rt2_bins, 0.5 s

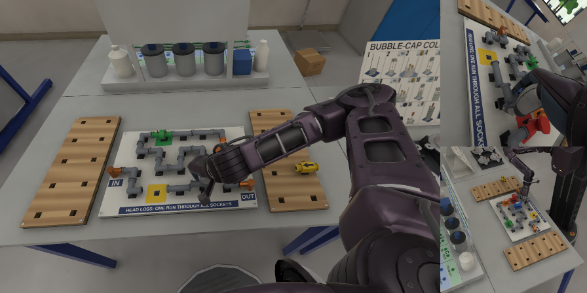R 387 -58 53, -2 -2 -100, 87 49 -2, 13, tips 13 20 105, 12 55 106, 5 37 60, -9 34 53, -18 33 48. Base. Head -18 53. Camera 122 -26 559, 58 -19 -79, -31 -95 0

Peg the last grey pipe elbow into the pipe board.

0 128 129 120 128 128 128 255 128 128 128 128 128 128 128 128 128 128 128 128 128 128 128 128 128 128 128 128
